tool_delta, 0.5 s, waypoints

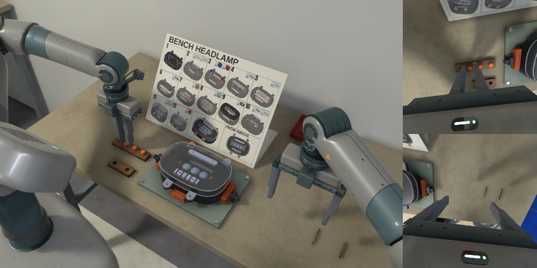R 247 723 498, 0 100 0, 85 0 -53, 128. L -224 795 793, 1 100 0, 84 -1 -54, 23. Camera 840, 1 70 72, 100 -2 0

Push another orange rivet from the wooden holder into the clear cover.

R500500500500501499499 L499500517501499501500
